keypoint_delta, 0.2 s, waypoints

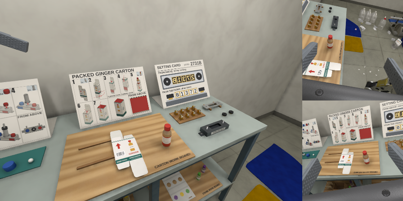R 270 25 123, -56 27 78, 82 5 57, 110. L -235 28 218, 85 44 28, 31 -1 -95, 110. Base. Head 2 29. Camera 485, 0 48 87, 100 0 0

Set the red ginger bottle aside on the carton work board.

R500500499500500501500500501 L500500500 B512501551
